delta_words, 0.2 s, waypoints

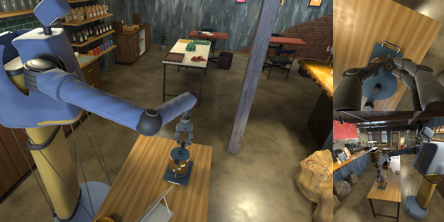R 143 956 1113, 1 100 -1, 100 -1 5, 22, tips 0 -24 177, 15 22 178, -15 19 177. Base. Camera 1146, 2 53 85, 100 -3 0

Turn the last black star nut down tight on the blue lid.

R right 1 up 2 away 1 ccw 1 open 4t500498500i500503500m500503500 B500500500
